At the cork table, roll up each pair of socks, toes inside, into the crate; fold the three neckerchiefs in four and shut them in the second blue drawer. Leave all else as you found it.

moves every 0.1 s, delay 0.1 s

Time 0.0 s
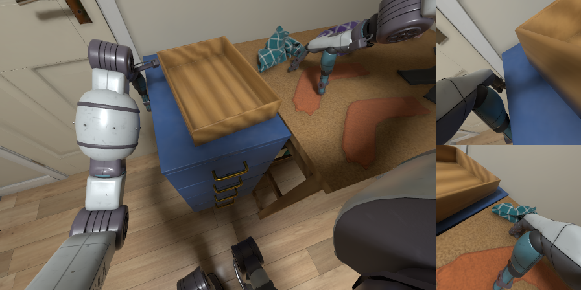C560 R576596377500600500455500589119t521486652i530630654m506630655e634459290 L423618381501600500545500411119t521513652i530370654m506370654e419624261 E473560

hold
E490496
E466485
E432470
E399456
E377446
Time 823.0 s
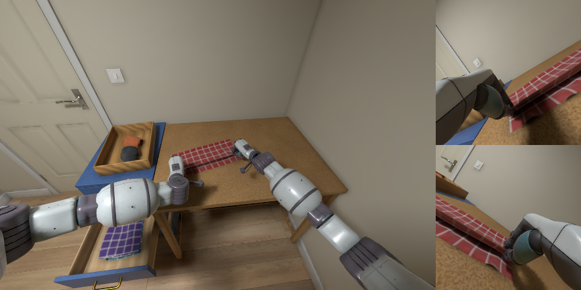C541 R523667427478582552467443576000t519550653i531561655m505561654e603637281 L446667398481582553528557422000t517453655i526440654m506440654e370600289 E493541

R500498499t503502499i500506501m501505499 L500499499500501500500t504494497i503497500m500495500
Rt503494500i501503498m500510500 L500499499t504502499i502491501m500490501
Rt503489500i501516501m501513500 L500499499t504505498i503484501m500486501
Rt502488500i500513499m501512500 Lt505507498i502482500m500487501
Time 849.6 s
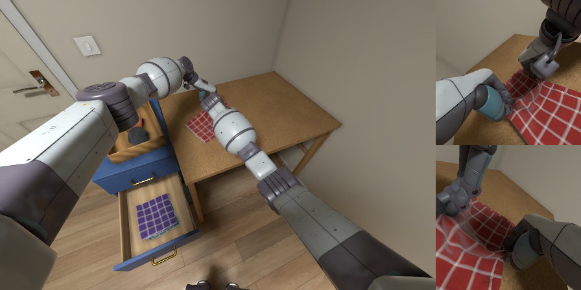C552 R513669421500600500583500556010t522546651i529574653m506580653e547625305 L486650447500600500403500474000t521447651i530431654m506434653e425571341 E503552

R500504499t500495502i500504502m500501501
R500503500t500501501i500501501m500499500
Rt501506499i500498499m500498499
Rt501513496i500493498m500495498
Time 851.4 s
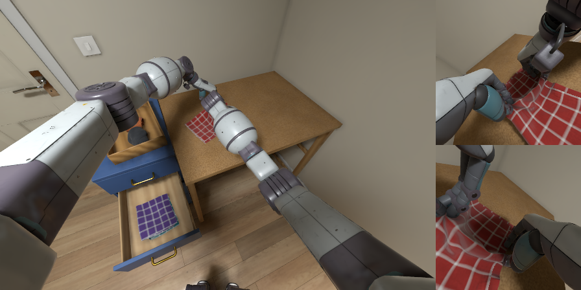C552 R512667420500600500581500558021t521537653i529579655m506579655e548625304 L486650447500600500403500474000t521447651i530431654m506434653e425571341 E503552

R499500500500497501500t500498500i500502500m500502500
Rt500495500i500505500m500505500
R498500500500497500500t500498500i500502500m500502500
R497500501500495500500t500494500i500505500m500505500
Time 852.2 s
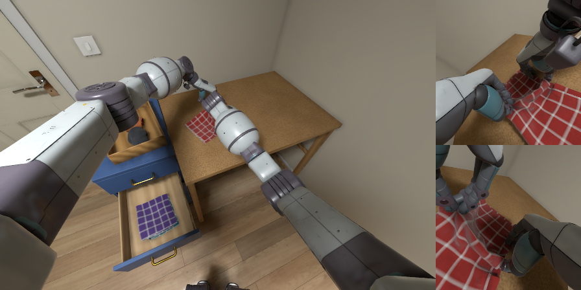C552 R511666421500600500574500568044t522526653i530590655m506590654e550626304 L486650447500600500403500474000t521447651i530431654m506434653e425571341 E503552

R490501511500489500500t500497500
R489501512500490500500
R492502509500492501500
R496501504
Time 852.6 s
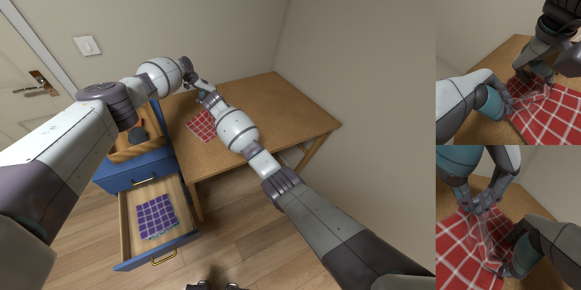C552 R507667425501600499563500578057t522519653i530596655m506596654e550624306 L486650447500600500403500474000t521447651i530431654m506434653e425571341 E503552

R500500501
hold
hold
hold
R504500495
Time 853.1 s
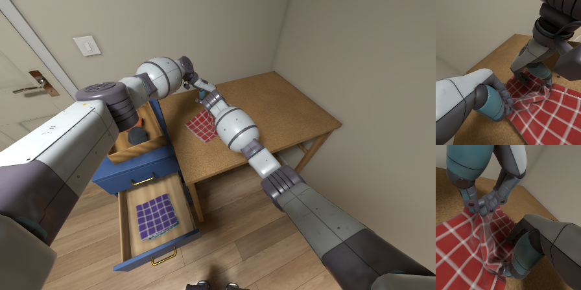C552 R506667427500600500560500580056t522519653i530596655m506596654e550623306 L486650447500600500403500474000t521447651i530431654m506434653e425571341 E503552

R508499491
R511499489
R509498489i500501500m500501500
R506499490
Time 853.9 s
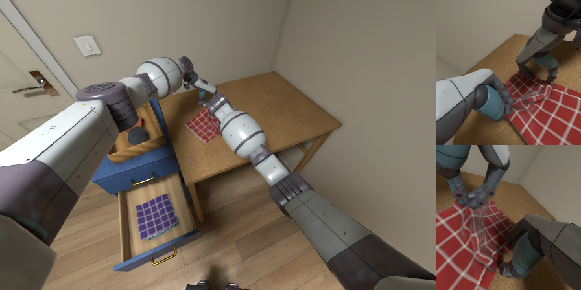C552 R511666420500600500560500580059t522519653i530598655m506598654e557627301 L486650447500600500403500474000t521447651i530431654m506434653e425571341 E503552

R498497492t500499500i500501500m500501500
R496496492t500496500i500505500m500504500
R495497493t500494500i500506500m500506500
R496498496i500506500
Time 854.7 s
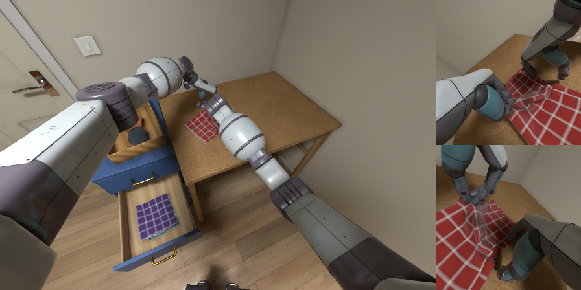C552 R509664416500600500560500580076t521510653i530606655m506606654e557629299 L486650447500600500403500474000t521447651i530431654m506434653e425571341 E503552

R499495491498498499500t500505500m500499500
R498493487496497499500t501514500i500493500m500496500
R496493485495497499500t500504500i500498500m500498500
R494493486495497500500t500504500i500496500m500495500
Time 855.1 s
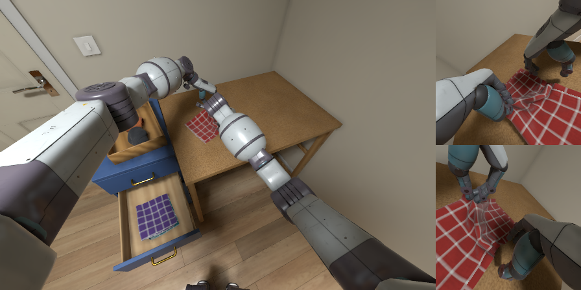C552 R508662412500600496558503582065t522518653i530602655m506604654e558630299 L486650447500600500403500474000t521447651i530431654m506434653e425571341 E503552

R492496488495496500500t499502500i500495500m500494500
R490498489495496499500i500491500m500491500
R489498491495497499500t500504500i500489500m500490500
R487499492495497499500t500506500i500490500m500489500
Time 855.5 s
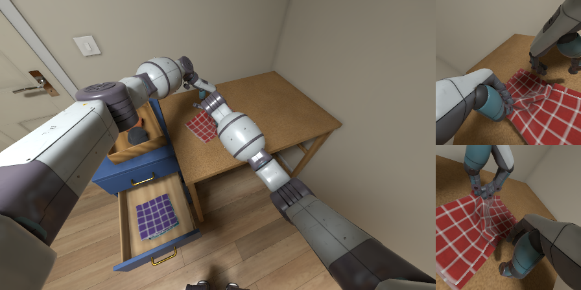C552 R505660406502599490554508584055t521520653i530595655m506596654e557630298 L486650447500600500403500474000t521447651i530431654m506434653e425571341 E503552

R485500493495497500500t500508500i500495500m500495500
R481502493t500503500i500497500m500496500
R479505495t500503500
R484509497t500499500i500498500m500499500e492499501
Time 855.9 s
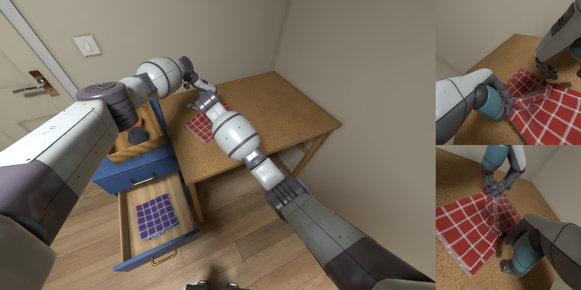C552 R498660403502599485551512585041t521526653i530588655m506588654e553630299 L486650447500600500403500474000t521447651i530431654m506434653e425571341 E503552

R491513499t500506499i500495499m500498499e496500500
R498513500t500502500i500499500m500499500
R500513499t500504500i500498500m500499500
R500507500500500500500t500500501i500502501m500500501
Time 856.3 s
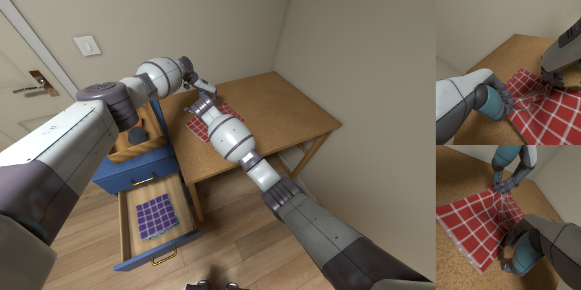C552 R495665403502599485551512585036t522529653i530585654m506586654e551630299 L486651447500600500403500474000t521447651i530431654m506434653e425571341 E503552

R500503500i500502500
Rt500499500
hold
hold
hold
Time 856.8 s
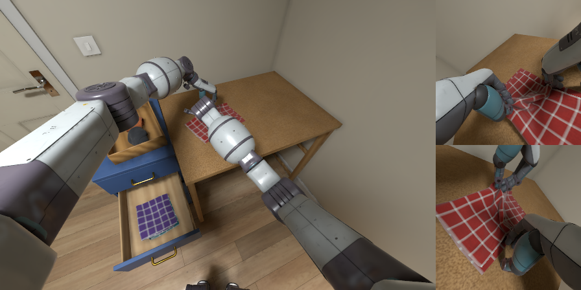C552 R495667403502599485551512585037t521529653i530587654m506587655e551630299 L486650447500600500403500474000t521447651i530431654m506434653e425571341 E503552

hold
R500501500
hold
R500502500
hold
R500502499
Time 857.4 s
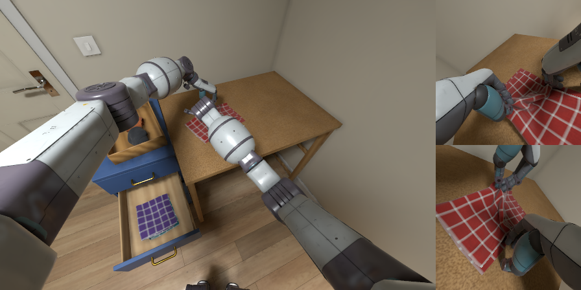C552 R495667403502599485551512585037t521529653i530587654m506587655e551630298 L486650447500600500403500474000t521447651i530431654m506434653e425571341 E503552

hold
R500502499
hold
hold
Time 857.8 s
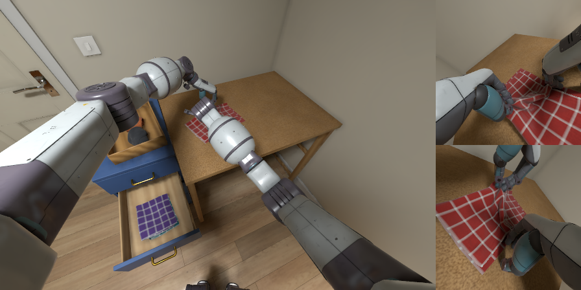C552 R495667403502599485551512585037t521529653i530587654m506587655e551631298 L486650447500600500403500474000t521447651i530431654m506434653e425571341 E503552

hold
R498502498i500499500
R496502497
R495501496
R495501496i501498500
R495501496
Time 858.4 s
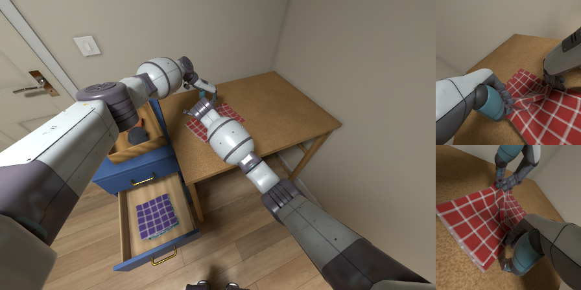C552 R494667402502599485551512585037t521529653i529588655m506587655e550631298 L486651447500600500403500474000t521447651i530431654m506434653e425571341 E503552

R495501496
R495501496
R495501497i500498500
R495501497
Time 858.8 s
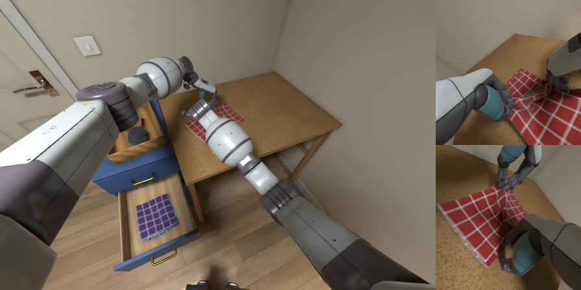C552 R492667400502599485551512585037t521529653i530587655m506587655e549632297 L486650447500600500403500474000t521447651i530431654m506434653e425571341 E503552

R495500496
R495501496i500498500
R495500496
R495500496
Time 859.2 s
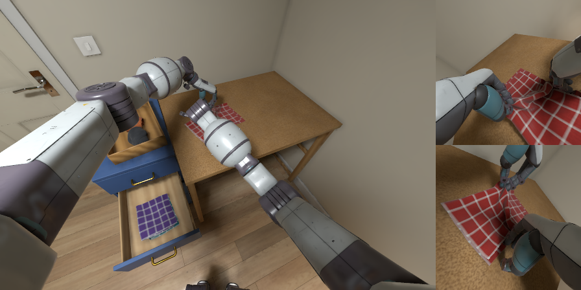C552 R490667399502599485551512585037t521529653i530587655m506587655e548632297 L486651447500600500403500474000t521447651i530431654m506434653e425571341 E503552

R495501497
hold
hold
hold
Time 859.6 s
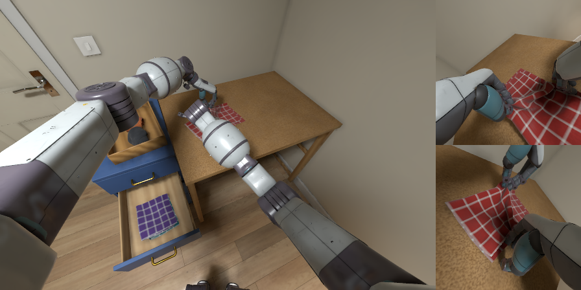C552 R489667398503599485551512585036t521529653i530586655m506587655e547632296 L486650447500600500403500474000t521447651i530431654m506434653e425571341 E503552

R502494497
R504487495i500500499
R507485497i500501500
R510487499
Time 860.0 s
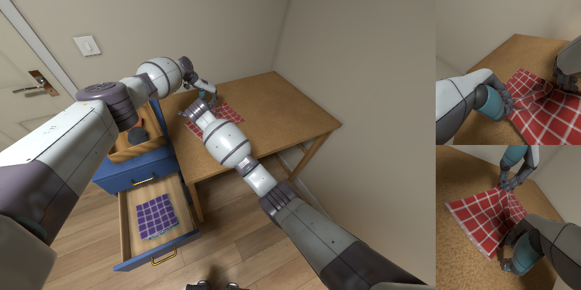C552 R490664397502599485551512585036t521529653i530585654m506587655e548632296 L486650447500600500403500474000t521447651i530431654m506434653e425571341 E503552

R517491503
R523493508
R528496511
R529496512
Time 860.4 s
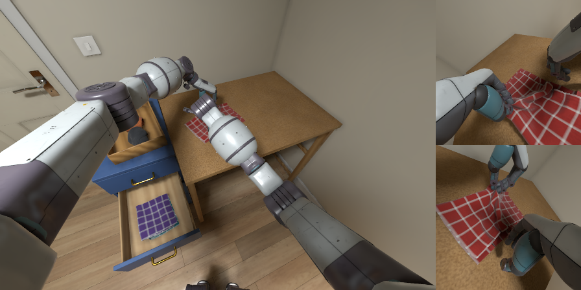C552 R497660398502599485551512585037t521529653i530587655m506587655e552632297 L486650447500600500403500474000t521447651i530431654m506434653e425571341 E503552

R529497512e519495504
R527498512
R525500513
R522502514
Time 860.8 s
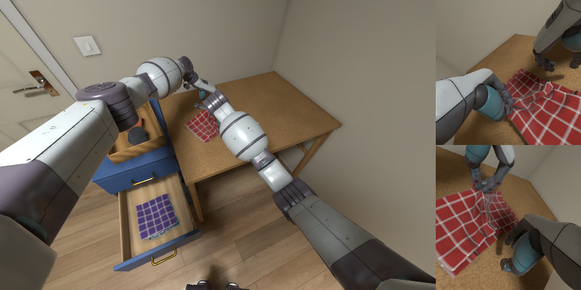C552 R509659403503599484551512585037t521529653i530587655m506587655e559630298 L486650448500600500403500474000t521447651i530431654m506434653e425571341 E503552

R519502517
R518502520
R517504523
R515504523
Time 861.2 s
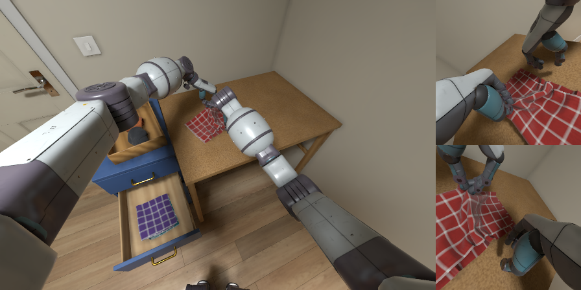C552 R516660411502599484551512585037t521529653i530587655m506587655e562628300 L486650447500600500403500474000t521447651i530431654m506434653e425571341 E503552

R511505519
R507503514
R504502507
hold
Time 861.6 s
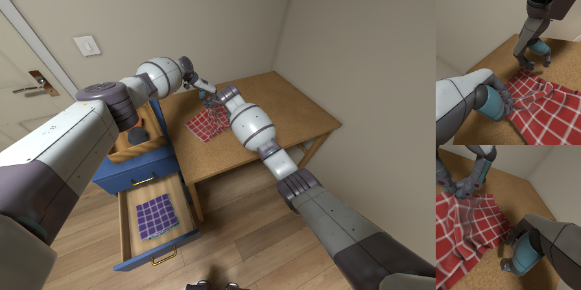C552 R521662418502599484551513585037t521529653i530587655m506587655e562624304 L486650447500600500403500474000t521447651i530431654m506434653e425571341 E503552

hold
hold
hold
R505500506
R511500512
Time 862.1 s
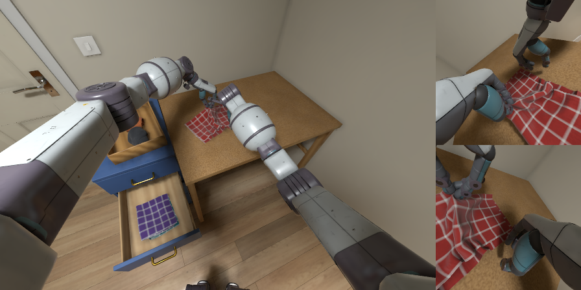C552 R521662418502599485551512585037t521529653i530587655m506587655e562624304 L486650447500600500403500474000t521447651i530431654m506434653e425571341 E503552

R517500518
R518501519
R517501518
R514501514e506491508
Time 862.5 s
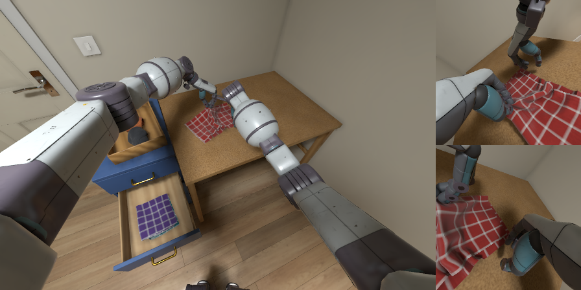C552 R527662424502599484551512585037t521529653i530587655m506587655e563621307 L486650447500600500403500474000t521447651i530431654m506434653e425571341 E503552

R510503510
R507506507
R503510504
R502510502
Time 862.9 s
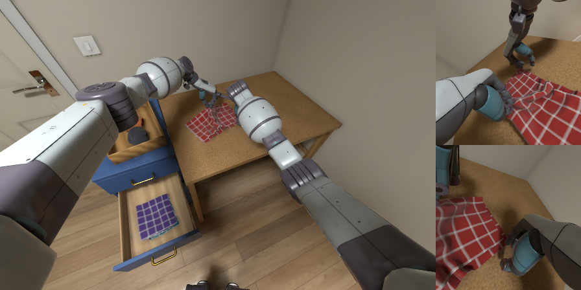C552 R531664429502599484551512585037t521529653i530587655m506587655e564618309 L486650447500600500403500474000t521447651i530431654m506434653e425571341 E503552

R500508500
hold
hold
hold
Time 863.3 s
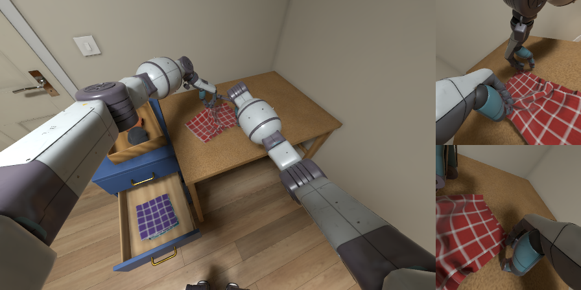C552 R532666429503599484551512585037t521529653i530587655m506587655e564619309 L486650447500600500403500474000t521447651i530431654m506434653e425571341 E503552

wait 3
R500501500
hold
R500502499
R500502499
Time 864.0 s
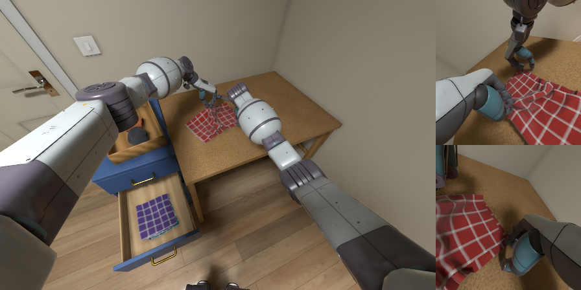C552 R532667429503599485551512585037t521529653i530587655m506587655e564619309 L486650447500600500403500474000t521447651i530431654m506434653e425571341 E503552

hold
R500502500
hold
R500502500
Ri500501500
hold
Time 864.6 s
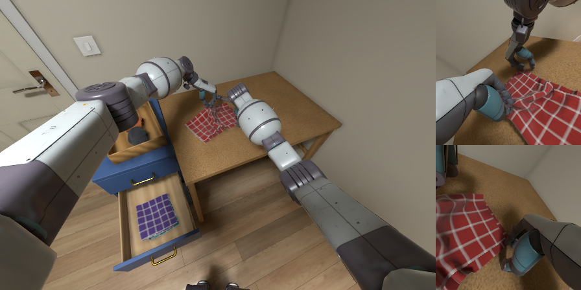C552 R532667429503599485551512585037t521529653i530586654m506587655e564619309 L486650447500600500403500474000t521447651i530431654m506434653e425571341 E503552

hold
R501502500
R503502501
R505502503i500502500
R506501504
R507501504
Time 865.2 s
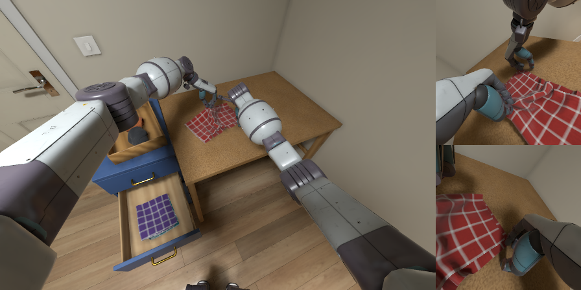C552 R533667430502599485551512585036t521529653i530584654m506587655e564619309 L486650447500600500403500474000t521447651i530431654m506434653e425571341 E503552

R506501503i499504501
R506501503i499504501
R506502504i500505501
R507502504i500505501
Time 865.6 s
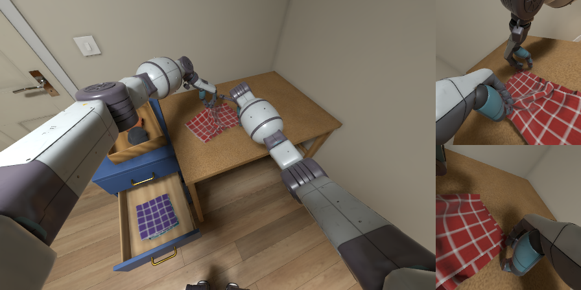C552 R535667431502599485551512585036t521529653i529585654m506587655e565618310 L486650447500600500403500474000t521447651i530431654m506434653e425571341 E503552

R506502504
R506501504i500506501
R507502505
R507502504
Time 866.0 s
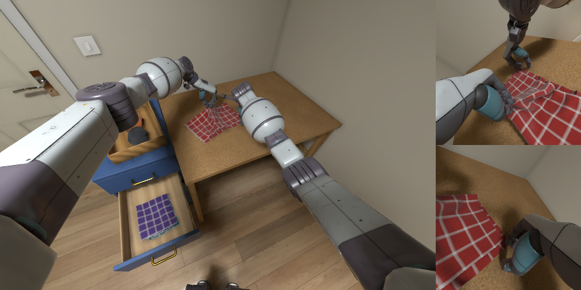C552 R537667433502599485551512585036t521529653i530586654m506587655e565617310 L486650447500600500403500474000t521447651i530431654m506434653e425571341 E503552

R506502504i500506502
R506502504
R507502504
R507502504i500506501
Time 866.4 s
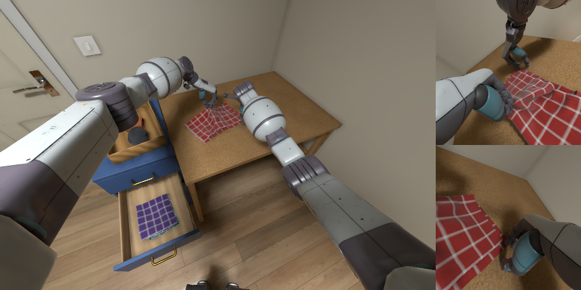C552 R539667434502599485551512585037t521529653i530586655m506587655e565616311 L486650447500600500403500474000t521447651i530431654m506434653e425571341 E503552

R507503504
R506502503
Ri500507500
hold
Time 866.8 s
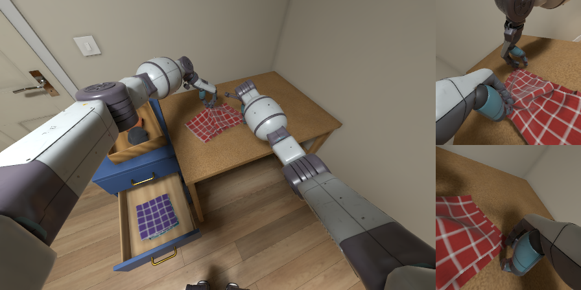C552 R541667435502599485551512585037t521529653i530587655m506587655e566615312 L486650447500600500403500474000t521447651i530431654m506434653e425571341 E503552

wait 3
Ri501503501
hold
R501498501
R501493501i500503501
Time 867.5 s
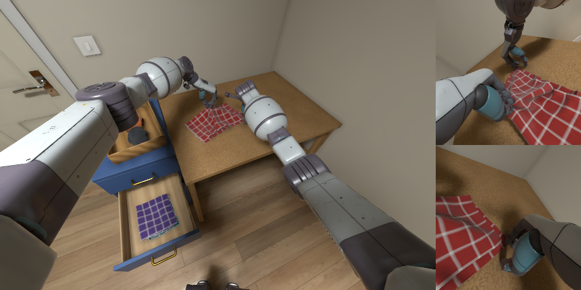C552 R541667435503599485551512585038t521529653i530588655m506587655e566615312 L486650447500600500403500474000t521447651i530431654m506434653e425571341 E503552

R501488501i500501500
R500487501i499497499
R494491501i499496499
R488496502
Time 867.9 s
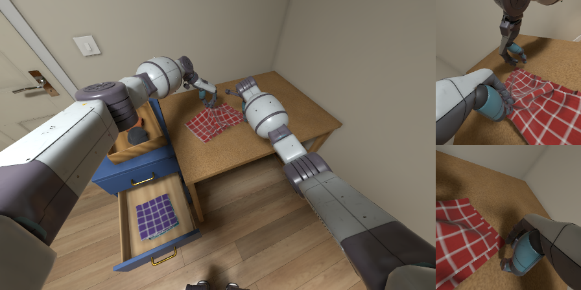C552 R541663436503599485551512585038t521529653i530589655m506587655e566614312 L486650447500600500403500474000t521447651i530431654m506434653e425571341 E503552

R483499503i500498500
R483500503
R487504501
R495509500
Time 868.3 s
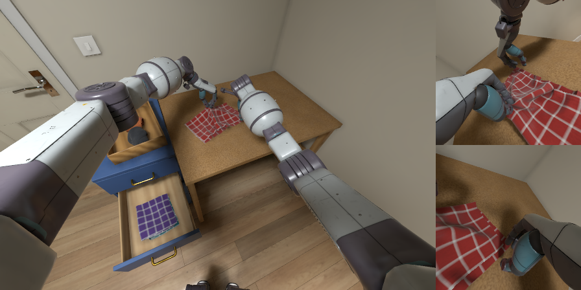C552 R535662437502599485551512585037t521529653i530587655m506587655e562613314 L486650447500600500403500474000t521447651i530431654m506434653e425571341 E503552

R499512499
R500511499
R499507500
hold
